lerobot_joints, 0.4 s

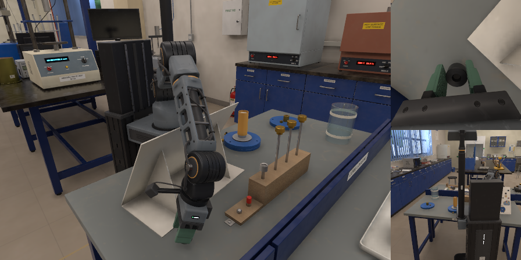R joints 41 56 77 -24 51 111, 430 -402 865, -23 -22 -95, -69 72 0, 37. Torso joints 539. Base. Camera 726 -755 1334, -53 75 -39, 83 56 -3
{"j1.pos": 41.1, "j2.pos": 56.0, "j3.pos": 77.5, "j4.pos": -24.0, "j5.pos": 50.8, "j6.pos": 111.0, "grip.pos": 39, "t1.pos": 539.3, "forward.pos": 0.0, "left.pos": 0.0, "turn_left.pos": 0.0}

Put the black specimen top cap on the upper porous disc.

{"j1.pos": 37.0, "j2.pos": 45.3, "j3.pos": 87.5, "j4.pos": -24.6, "j5.pos": 49.3, "j6.pos": 104.8, "grip.pos": 35, "t1.pos": 539.3, "forward.pos": 0.1, "left.pos": 0.0, "turn_left.pos": 0.0}
